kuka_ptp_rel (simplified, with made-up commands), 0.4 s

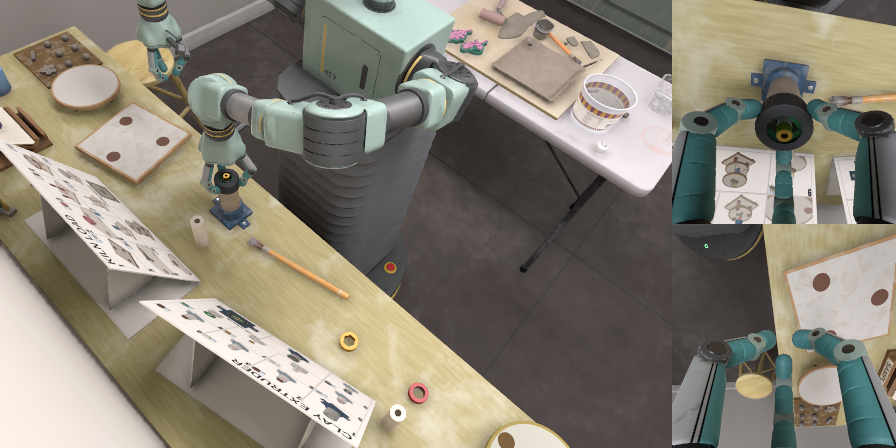R joints 136 75 -125 131 -111 110 -129, 334 -363 193, 0 0 -100, 82 -57 0, 20, tips 0 -18 146, 16 9 147, -16 9 147. L joints 110 3 -110 101 -97 82 -164, 417 -55 132, 0 1 -100, -61 79 1, 50, tips 0 33 146, 28 -16 146, -28 -17 146. Torso joints 364. Base. Camera 807 523 989, -46 -32 -83, -68 73 10

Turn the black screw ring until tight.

R: PTP_REL {A1 -0.05, A2 0.02, A3 -0.02, A4 0.02, A5 -0.03, A6 -0.05, A7 0.02}
R: GRIP(19.9)
L: PTP_REL {A1 -0.83, A2 0.39, A3 0.95, A4 0.08, A5 -1.12, A6 1.12, A7 28.17}
L: GRIP(59.0)
L: SET_thumb({thumb_x 0.0, thumb_y 5.6, thumb_z 0.6})
L: SET_index({index_x 5.7, index_y -3.9, index_z 0.7})
L: SET_middle({middle_x -5.7, middle_y -3.5, middle_z 0.7})
